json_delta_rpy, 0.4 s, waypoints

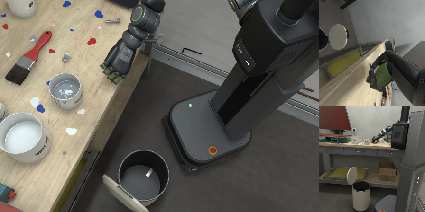R 536 -111 910, 44 -23 -87, 53 85 4, 2, tips 18 36 97, 22 57 96, 6 50 65, -12 47 58, -26 44 53. Camera 674 350 1736, -26 -34 -90, -91 39 12

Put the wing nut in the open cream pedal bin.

{"arm": {"position": {"x": -21.4, "y": 97.5, "z": 44.0}, "rotation": {"roll": 4.2, "pitch": 4.4, "yaw": -7.4}, "grip": 0.00, "thumb": {"thumb_x": 0.9, "thumb_y": 2.1, "thumb_z": -0.5}, "index": {"index_x": 0.4, "index_y": -2.6, "index_z": -1.7}, "middle": {"middle_x": 0.0, "middle_y": 0.1, "middle_z": 0.2}, "ring": {"ring_x": 0.0, "ring_y": 0.1, "ring_z": -0.4}, "little": {"little_x": 0.2, "little_y": 0.0, "little_z": -0.1}}}
